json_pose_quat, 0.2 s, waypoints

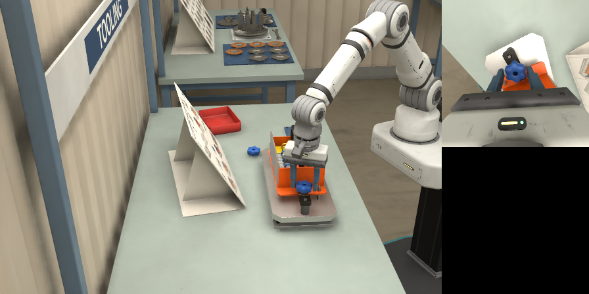R 623 205 124, 0 0 -100, 75 -66 0, 50. Camera 1286 1265 905, -32 -82 -47, -92 38 -3
{"arm": {"position": [0.623, 0.205, 0.124], "rotation": [0.001, 0.912, 0.409, 0.001], "gripper": 0.050}}

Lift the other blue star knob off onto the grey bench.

{"arm": {"position": [0.624, 0.205, 0.124], "rotation": [0.001, 0.955, 0.297, 0.000]}}
